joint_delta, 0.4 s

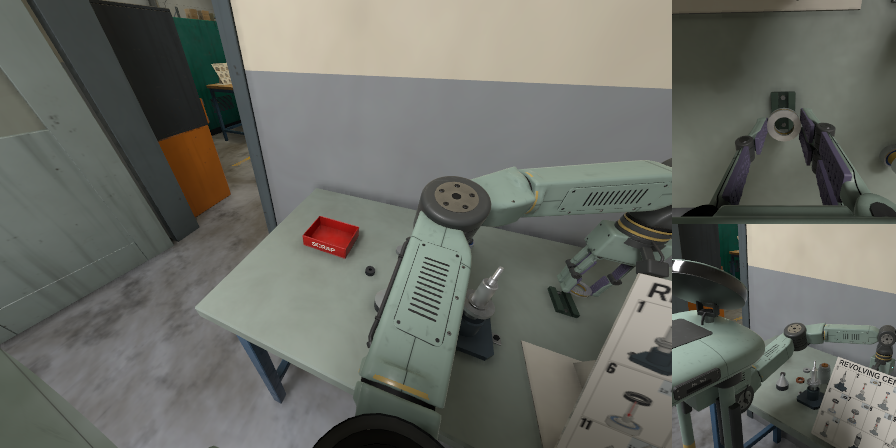R joints -5 108 89 73 73 96 111, 731 -324 75, 0 0 -100, 0 100 0, 40. Torso joints 599. Base. Camera 234 36 480, 71 33 -62, 42 -91 0

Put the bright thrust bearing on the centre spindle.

R470578451492437568508489 B500500500
